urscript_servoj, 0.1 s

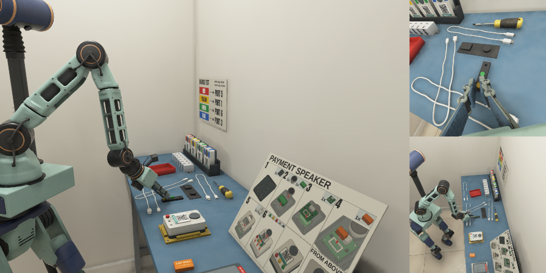R joints -42 41 -15 134 -50 -47 -164, 391 331 855, 25 65 -72, 93 -36 0, 11. Torso joints 369. Base. Camera 898 -672 1348, -30 93 -22, 95 31 0
servoj([-0.7304, 0.7071, -0.2700, 2.3443, -0.8704, -0.8119, -2.8609])
rq_move(235)
set_torso([0.369])
set_base([0.000, 0.000, 0.0000])

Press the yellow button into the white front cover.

servoj([-0.7299, 0.6986, -0.2700, 2.3466, -0.8760, -0.8069, -2.8560])
rq_move(255)
